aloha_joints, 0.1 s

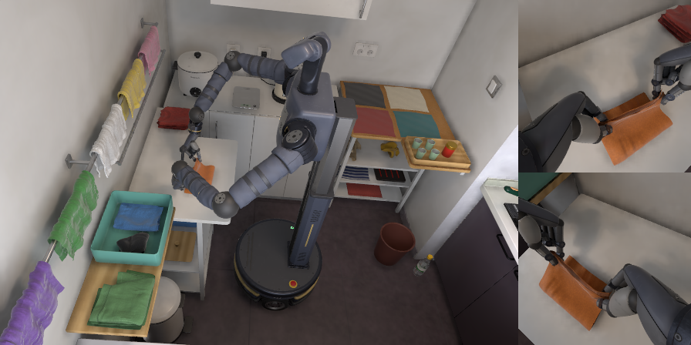R joints 82 32 -119 87 99 -34 50, 488 -68 67, -54 36 -76, 84 21 -50, 0, tips 15 38 125, 17 52 126, 6 45 63, -10 43 56, -22 42 51. L joints 58 36 -83 85 79 -54 50, 499 73 67, -52 -39 -76, -85 18 50, 0, tips 15 -40 125, 16 -53 126, 6 -45 63, -10 -43 56, -22 -42 51. Torso joints 846. Base. Camera 253 1202 1370, -4 -69 -73, -99 -5 9
[1.016, 0.624, -1.448, 1.488, 1.376, -0.943, 0.864, 0.00, 0.015, -0.040, 0.125, 0.016, -0.053, 0.126, 0.006, -0.045, 0.063, -0.010, -0.043, 0.056, -0.022, -0.042, 0.051, 1.429, 0.551, -2.085, 1.518, 1.725, -0.587, 0.873, 0.00, 0.015, 0.038, 0.125, 0.017, 0.052, 0.126, 0.006, 0.045, 0.063, -0.010, 0.043, 0.056, -0.022, 0.042, 0.051, 0.846, 0.000, 0.000, 0.000]

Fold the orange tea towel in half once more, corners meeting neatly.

[1.018, 0.564, -1.460, 1.353, 1.467, -0.969, 0.777, 0.00, 0.018, -0.064, 0.115, 0.021, -0.029, 0.115, 0.006, -0.045, 0.063, -0.010, -0.043, 0.056, -0.021, -0.041, 0.051, 1.354, 0.515, -2.026, 1.386, 1.848, -0.656, 0.736, 0.00, 0.018, 0.063, 0.115, 0.021, 0.029, 0.115, 0.006, 0.044, 0.063, -0.010, 0.043, 0.056, -0.021, 0.042, 0.051, 0.849, 0.000, 0.000, 0.000]
